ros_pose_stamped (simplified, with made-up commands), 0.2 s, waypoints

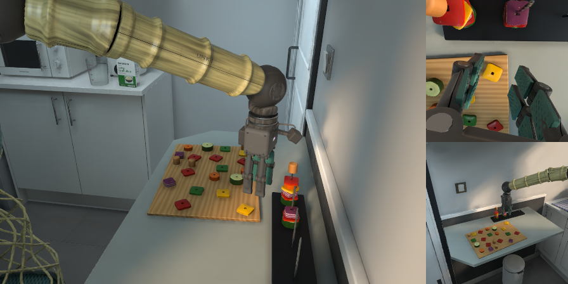R 889 -438 102, 0 0 -100, -61 -79 0, 46. Camera 637 -1072 525, 20 88 -43, 98 -22 1
pose: {position: {x: 0.8894, y: -0.4384, z: 0.1024}, orientation: {x: -0.946, y: 0.323, z: 0.000, w: 0.001}}
gripper: {position: 0.0463}

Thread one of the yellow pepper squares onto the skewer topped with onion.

pose: {position: {x: 0.8737, y: -0.4235, z: 0.0694}, orientation: {x: -0.925, y: 0.380, z: 0.005, w: 0.003}}
